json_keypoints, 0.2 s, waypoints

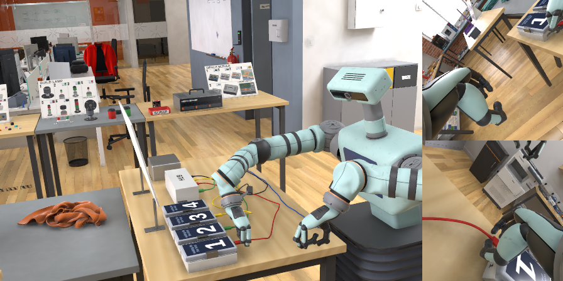R 590 86 32, 0 0 -100, -1 100 0, 7, tips 16 25 90, 15 53 92, 5 37 57. L 500 334 132, 0 0 -100, -100 0 0, 14, tips 14 -21 90, 14 -58 92, 5 -36 63. Base. Camera 979 1187 696, -26 -92 -28, -96 28 -5
{"right": {"points": [590.0, 85.7, 151.8, 589.8, 72.1, 31.8, 589.6, 99.4, 31.8], "thumb": [15.7, 25.5, 90.4], "index": [14.8, 53.5, 91.7], "middle": [5.3, 37.2, 57.4]}, "left": {"points": [499.8, 334.2, 252.1, 482.8, 333.7, 132.1, 516.9, 333.7, 132.1], "thumb": [14.4, -20.6, 90.4], "index": [14.1, -58.3, 91.6], "middle": [5.4, -36.2, 62.7]}, "base": [0.0, 0.0, 0.000]}

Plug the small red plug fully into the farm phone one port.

{"right": {"points": [585.9, 84.9, 150.4, 586.2, 71.9, 30.3, 586.1, 99.1, 30.4], "thumb": [15.5, 25.7, 90.7], "index": [14.7, 53.6, 91.7], "middle": [5.3, 36.9, 60.7]}, "left": {"points": [499.9, 334.6, 251.7, 482.9, 334.1, 131.7, 516.9, 334.1, 131.7], "thumb": [14.5, -20.2, 91.3], "index": [14.0, -58.4, 91.5], "middle": [5.4, -36.3, 62.8]}, "base": [-0.1, 0.0, 0.000]}
